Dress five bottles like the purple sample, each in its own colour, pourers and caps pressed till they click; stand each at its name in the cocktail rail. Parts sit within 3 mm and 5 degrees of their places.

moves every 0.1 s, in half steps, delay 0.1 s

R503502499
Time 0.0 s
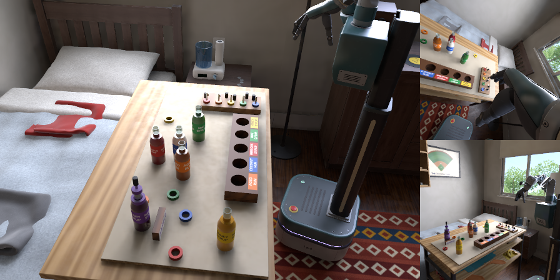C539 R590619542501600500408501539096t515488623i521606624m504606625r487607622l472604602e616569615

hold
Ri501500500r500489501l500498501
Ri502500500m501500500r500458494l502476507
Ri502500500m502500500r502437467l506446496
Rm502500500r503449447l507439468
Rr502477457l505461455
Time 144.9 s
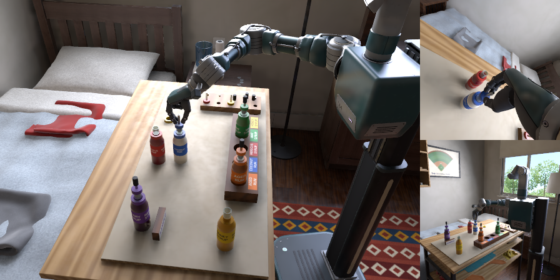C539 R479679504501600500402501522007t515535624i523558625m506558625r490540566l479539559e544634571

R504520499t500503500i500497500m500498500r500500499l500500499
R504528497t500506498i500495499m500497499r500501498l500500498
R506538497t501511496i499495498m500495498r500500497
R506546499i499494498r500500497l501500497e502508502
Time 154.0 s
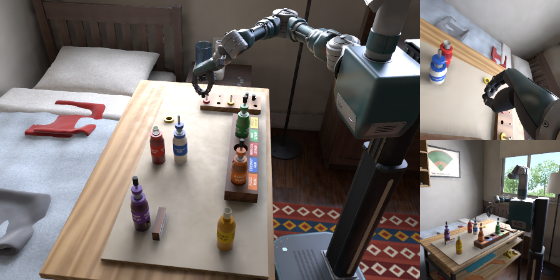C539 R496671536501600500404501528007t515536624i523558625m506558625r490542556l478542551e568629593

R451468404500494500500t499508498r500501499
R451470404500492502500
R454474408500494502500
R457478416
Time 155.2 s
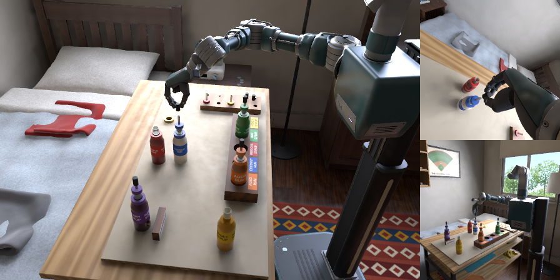C539 R479664504501600500403501522007t514535624i523557625m506558625r490543556l478542551e543630570

hold
hold
R504500499
hold
R504500499
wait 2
R504508497
R504514497t501509497i500496499
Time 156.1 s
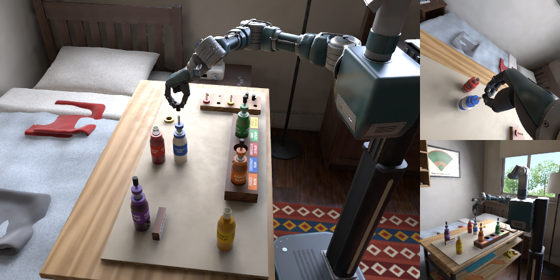C539 R479664504501600500403501522007t514535624i523557625m506558625r490543556l478542551e543630571

R504522497
R502526500
R504528499
R504526497
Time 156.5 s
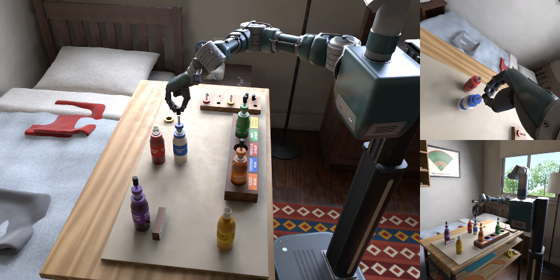C539 R479669504501600500403501522007t514536624i524557625m506558625r490543556l478542551e543632571

R504524497
R502524498
R502520498
R502512498
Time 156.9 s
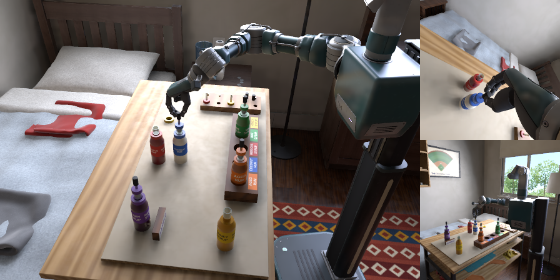C539 R479673504501600500403501522007t514536624i524557625m506558625r490543556l478542551e544634571

R504504497
hold
hold
hold
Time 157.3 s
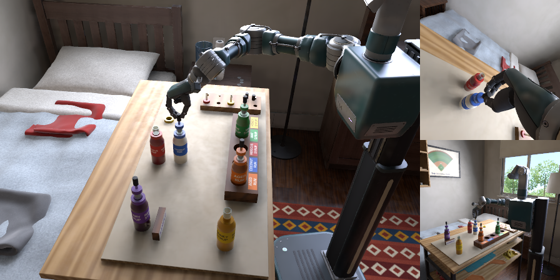C539 R479674504501600500403501522007t514536624i524557625m506558625r490543556l478542551e544635571

R502494500t500504499i499498500m500497499
R502486500t500499500i500499500m500499500
R504478499i500501500m500501500
R504478499t500499500i500502500m500502500
R504484499t500499500i500503500m500503500
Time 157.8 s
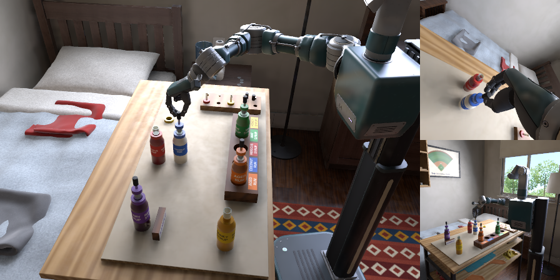C539 R479670504501600500403501522010t514534624i524559625m506559625r490543556l478542551e544633571

R502492500t500498500
hold
Ri500501500m500501500r500498504l500498504
Rt501503500i500498500m500497500r500497510l501497509
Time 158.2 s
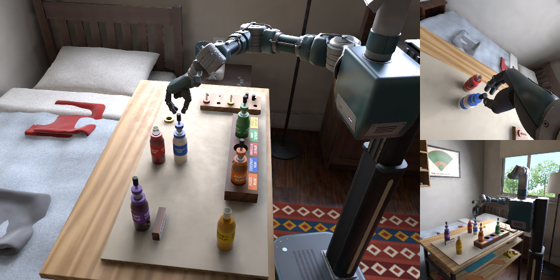C539 R479669504501600500403501522014t514532624i524561625m506561625r490543556l478542551e544633571

Rt501504500i500496500m500495500
Rt501504500i500495500
Rt500504500i500495500m500495500
Rt500503500i500495500m500495500
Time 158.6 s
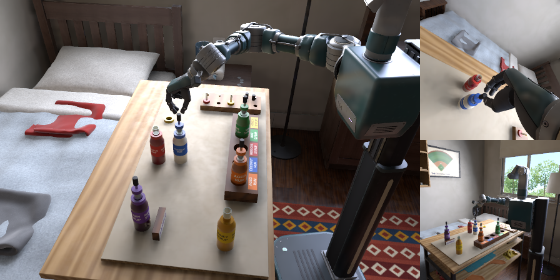C539 R479669504501600500403501522006t515536624i524557625m506557625r490540565l479539560e544633571

Rt500503500i500495500m500495500
Rt500504500i500496500m500496500
hold
R504502497t500504500
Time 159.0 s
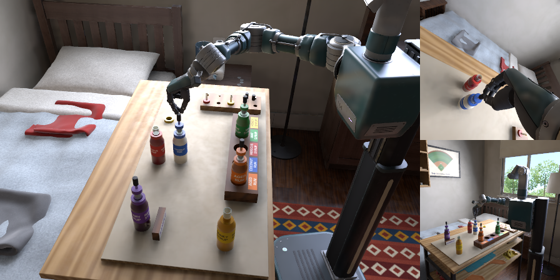C539 R479669504501600500403501522000t515540624i524551626m506551626r490540566l479539560e544633571

R504510497t500503499i499497499m500497499
R504520497t501509497i498494498m500495497r500501498l500500498
R504530499t501509496m500495497r500500497l501500497e502504502
R506538499t500503499i499498499m500499500r500500497e502504502
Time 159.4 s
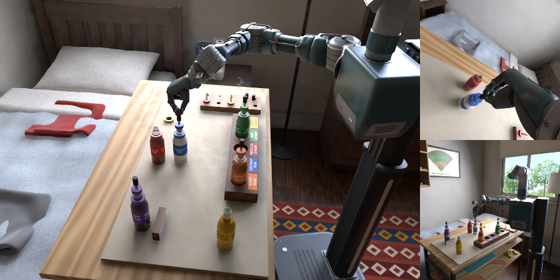C539 R479671504500600500403500523000t515542624i524550625m506548624r490540565l479539559e544633571

R508544499t501509497i499496498m500498499r500500497l501500497
R506550499501498496500t501515494i498493497m500495498r500500497
R506552499t502516494i498492497r500500497l500500498
Ri497491497m499493498r500500497l500500498
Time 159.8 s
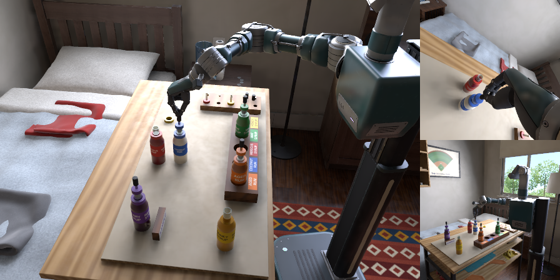C539 R479671504498600499402498522000t516543623i524550625m507548623r490540560l479539555e544633572

Rl500501498
Rr500501498l500501498
R506550501t502518493i497490496m499492498l500501498
R504538501t503522490i497488494m499491496r499501498
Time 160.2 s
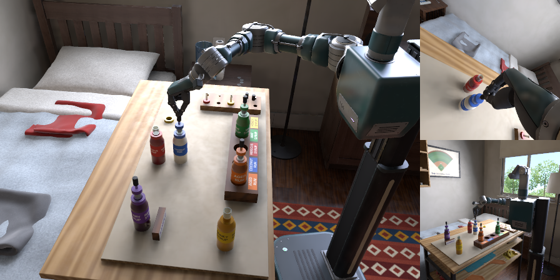C539 R479671504498600499402498522000t515543623i523549625m505547623r491541558l479540553e544634572

R504524499t504523489m500491496r499501499l500501499
R502510500l500501499
R500498498t502521490i495490495m499492496
R500492498t502507496i497498499m501500499r500500501l500500501
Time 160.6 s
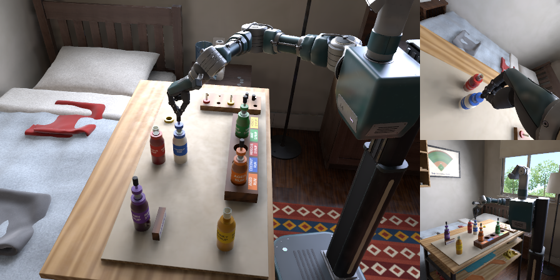C539 R479672504501600500402501522000t515549621i525547624m504544622r490541557l478541551e544633571

R504488497t500485503i499513502m502517503r500500504l501498505
R508490499t500472504i500523502m501526503r500499508
R506494499t499470504i500522501r500499507l501499506
R502498500i499516499m501517501
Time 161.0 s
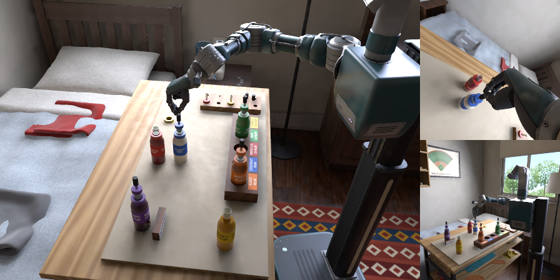C539 R479670504501600500402501522025t515527624i525567626m505567625r490540564l479539557e544632571

Rt500492500i499507499r500500502l500500502
R501508496r500500501l500500501
R503520495
R504532497
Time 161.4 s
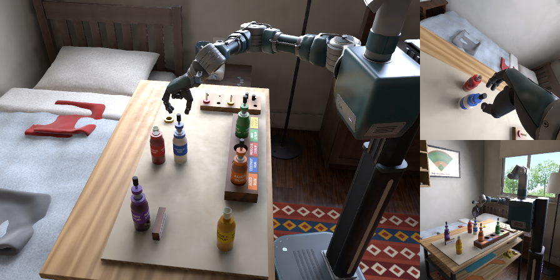C539 R479670504501600500402501522040t515519624i524574625m506574625r490540566l479539559e544633571

R502540498
R502544498
R502546498
R504550499e505510503
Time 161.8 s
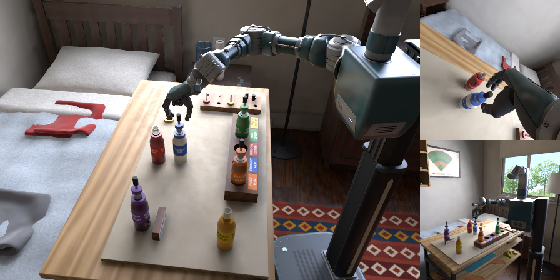C539 R479678504501600500402501522040t515519624i524574625m506574625r490540566l479539559e544637571

R504552497
R504544499
R502532498
R502516498
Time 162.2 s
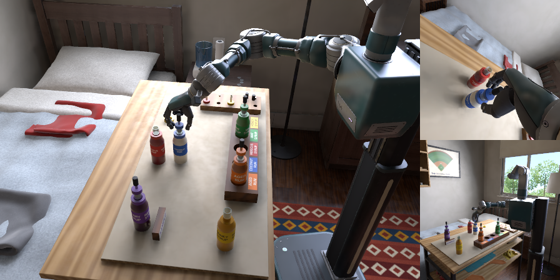C539 R479687504501600500402501522040t515519624i524574625m506574625r490540566l479539559e545640571

R502508498t500504500i500497500m500498500
R502504498t500509500i500492500m500492500
R502504500t500513500i500488500m500488500
R504504497t500507500i500492500m500492500
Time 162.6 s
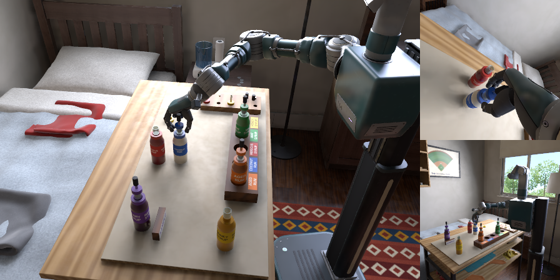C539 R479689504501600500402501522029t515525624i524569625m506570625r490540566l479539559e545640571

Rt500506498i500497499m500497499
R502502498t501514496i499493498m500495498r500500497l500500498
Rt502517495i499492498m500493497l501500497
Rr500500497
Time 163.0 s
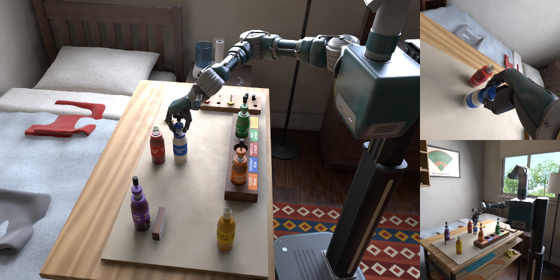C539 R479690504501600500402501522016t515532624i524563625m506564625r490540564l478539558e545640571

Rt502516495i499491497m500492497r500500497l501501498
Rt502517495i498490497m500491497l501501498
R502500500r500500497l500500498
R504496499r500500497l500500498
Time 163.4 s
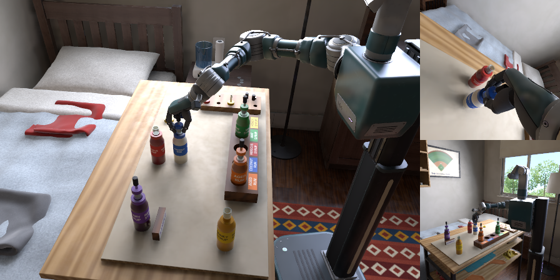C539 R479689504501600500402501522015t515533624i524562625m507563625r490540561l479540555e545640571

R506488497t501516494i499491497m499493497l500500498
R509480495r500501497l500501498
R519472491t501518494i498490497m499492497l500501498
R529472490500498500500t501520492i498489496m500490496
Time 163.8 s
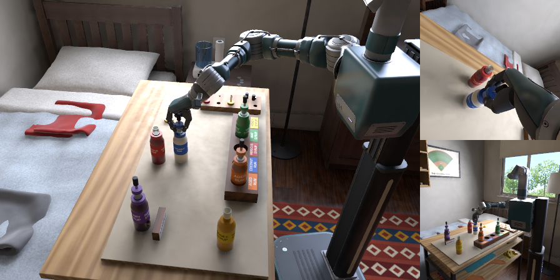C539 R480687504501600500402501522015t516533624i524562625m506563625r490541558l479540552e545639571

R535472489500494500500t502523491i498487495m500489495r500501499l500501499
R537474488500488500500
R534480487502478500500r499501499
R530486487502472498500i497488496r499501499
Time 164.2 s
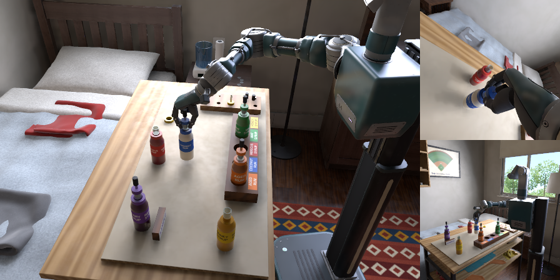C539 R487682502501600500401501516014t516533624i525562625m506562625r490542557l478542551e547638574

R527490490502466498500
R525490490500462498500
R527490490500462498500e520484527
R530490487502462498500e518480526
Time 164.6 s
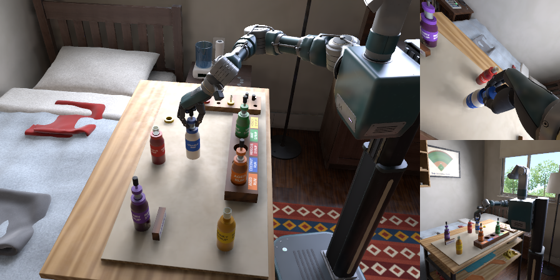C539 R492680500502600501400502491014t516533624i524562625m506563625r490542556l478542551e550636578

R534490487502462500500
R536490486502460500500
R538488486500460498500
R542486485500462498500
